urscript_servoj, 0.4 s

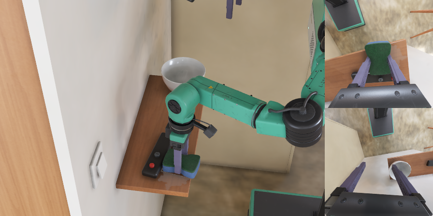R joints 116 46 -93 104 -69 101 -105, 361 -104 1204, 0 0 -100, 27 96 0, 80. L joints 49 68 -57 100 75 -87 19, 462 359 970, 0 0 -100, 18 98 0, 47. Torso joints 864. Camera 331 1321 2027, 14 -74 -66, -99 -17 -2
servoj([2.0289, 0.8114, -1.6244, 1.8187, -1.1971, 1.7613, -1.8382]) # right
rq_move(0) # right
servoj([0.8628, 1.1793, -0.9984, 1.7503, 1.3025, -1.5193, 0.3236]) # left
rq_move(104) # left
set_torso([0.864])

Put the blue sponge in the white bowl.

servoj([2.0293, 0.8117, -1.6239, 1.8198, -1.1968, 1.7613, -1.8376]) # right
servoj([0.9196, 1.2210, -0.9410, 1.8362, 1.3699, -1.6299, 0.3614]) # left
rq_move(109) # left
